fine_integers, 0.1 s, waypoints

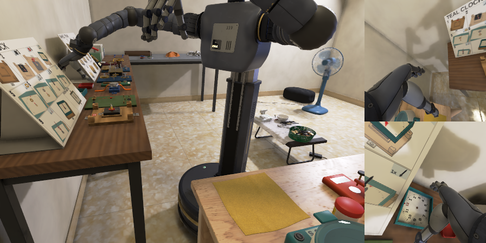R 600 -485 936, 0 0 -100, 66 -75 0, 96, tips 15 -36 106, 21 130 107, 4 130 108, -12 131 104, -31 125 83. L 591 155 1153, 0 0 -100, -100 0 0, 96, tips 15 12 123, 21 -106 124, 4 -106 125, -13 -107 122, -28 -104 102. Base. Camera 946 544 1166, -67 -63 -40, -69 72 2
60028,-48451,93597,-29380,-11124,75,9600,1486,-3602,10646,2100,12971,10690,369,13005,10825,-1243,13065,10423,-3069,12509,8330,59065,15549,115281,22212,-22212,3,9600,1504,1197,12309,2111,-10564,12424,399,-10618,12530,-1256,-10691,12154,-2816,-10435,10223,0,0,0

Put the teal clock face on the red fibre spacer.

61341,-50429,91708,-28014,-14297,-40,9600,1397,-3581,10684,2123,12940,10739,404,13006,10845,-1245,13080,10413,-3041,12527,8323,59062,15563,115274,22214,-22214,-1,9600,1503,1196,12309,2112,-10564,12425,399,-10617,12531,-1256,-10692,12153,-2816,-10435,10223,27,-1,-7
